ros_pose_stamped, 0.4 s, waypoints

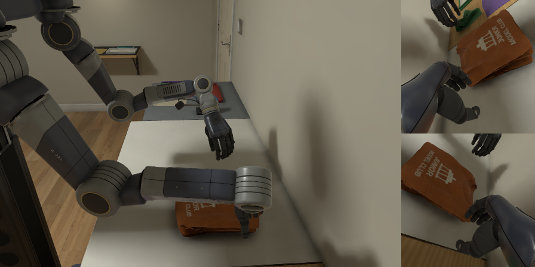R 564 -222 126, 10 0 -99, 21 98 2, 47, tips 15 16 124, 21 78 125, 4 78 125, -13 78 122, -27 80 109. L 546 119 126, 10 0 -100, -24 97 -3, 46, tips 15 -16 125, 21 -78 125, 4 -78 125, -12 -79 122, -28 -80 109. Base. Camera 397 -733 661, 10 88 -47, 99 -11 0
right_pose: {position: {x: 0.5645, y: -0.2219, z: 0.1264}, orientation: {x: 0.104, y: 0.993, z: 0.005, w: 0.050}}
right_gripper: {position: 0.0467}
right_thumb: {thumb_x: 0.0153, thumb_y: 0.0159, thumb_z: 0.1242}
right_index: {index_x: 0.0211, index_y: 0.0777, index_z: 0.1251}
right_middle: {middle_x: 0.0037, middle_y: 0.0776, middle_z: 0.1250}
right_ring: {ring_x: -0.0128, ring_y: 0.0781, ring_z: 0.1220}
right_little: {little_x: -0.0273, little_y: 0.0801, little_z: 0.1092}
left_pose: {position: {x: 0.5455, y: 0.1194, z: 0.1256}, orientation: {x: -0.120, y: 0.992, z: -0.007, w: 0.049}}
left_gripper: {position: 0.0463}
left_thumb: {thumb_x: 0.0148, thumb_y: -0.0163, thumb_z: 0.1245}
left_index: {index_x: 0.0207, index_y: -0.0776, index_z: 0.1252}
left_middle: {middle_x: 0.0038, middle_y: -0.0777, middle_z: 0.1253}
left_ring: {ring_x: -0.0124, ring_y: -0.0788, ring_z: 0.1219}
left_little: {little_x: -0.0278, little_y: -0.0805, little_z: 0.1093}
base: {forward: 0.0000, left: 0.0000, turn_left: 0.000}

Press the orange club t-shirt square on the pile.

right_pose: {position: {x: 0.5906, y: -0.2281, z: 0.0881}, orientation: {x: 0.012, y: 0.999, z: 0.000, w: 0.051}}
right_gripper: {position: 0.0469}
right_thumb: {thumb_x: 0.0154, thumb_y: 0.0156, thumb_z: 0.1243}
right_middle: {middle_x: 0.0037, middle_y: 0.0776, middle_z: 0.1249}
right_ring: {ring_x: -0.0128, ring_y: 0.0779, ring_z: 0.1220}
right_little: {little_x: -0.0271, little_y: 0.0798, little_z: 0.1091}
left_pose: {position: {x: 0.5685, y: 0.1236, z: 0.0865}, orientation: {x: -0.023, y: 0.998, z: 0.000, w: 0.052}}
left_gripper: {position: 0.0464}
left_thumb: {thumb_x: 0.0147, thumb_y: -0.0161, thumb_z: 0.1245}
left_middle: {middle_x: 0.0037, middle_y: -0.0776, middle_z: 0.1253}
left_ring: {ring_x: -0.0124, ring_y: -0.0795, ring_z: 0.1218}
left_little: {little_x: -0.0279, little_y: -0.0809, little_z: 0.1095}
base: {forward: -0.0001, left: 0.0000, turn_left: 0.000}
